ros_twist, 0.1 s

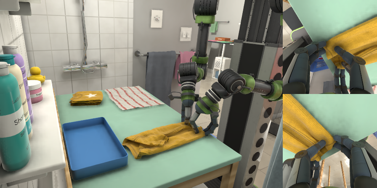R 361 59 818, 0 6 -100, -55 -84 -5, 20, tips 0 -19 145, 12 18 147, -12 18 147. L 347 149 819, 1 -5 -100, 91 -42 3, 21, tips 0 20 145, 12 -18 146, -12 -18 147. Base. Camera 895 693 1238, -41 -85 -34, -91 42 3

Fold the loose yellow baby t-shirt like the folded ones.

right_twist: {linear: {x: 0.006, y: 0.007, z: 0.000}, angular: {x: 0.00, y: 0.00, z: 0.00}}
right_gripper: {position: 0.011}
right_thumb: {thumb_x: 0.000, thumb_y: 0.010, thumb_z: 0.000}
right_index: {index_x: 0.000, index_y: -0.010, index_z: 0.000}
right_middle: {middle_x: 0.000, middle_y: -0.011, middle_z: 0.000}
left_twist: {linear: {x: 0.012, y: 0.001, z: -0.005}, angular: {x: 0.00, y: 0.00, z: 0.00}}
left_gripper: {position: 0.013}
left_thumb: {thumb_x: 0.000, thumb_y: 0.000, thumb_z: 0.000}
left_index: {index_x: 0.000, index_y: 0.000, index_z: 0.000}
left_middle: {middle_x: 0.000, middle_y: 0.011, middle_z: 0.000}
cmd_vel: {linear: {x: 0.000, y: 0.000}, angular: {z: 0.00}}
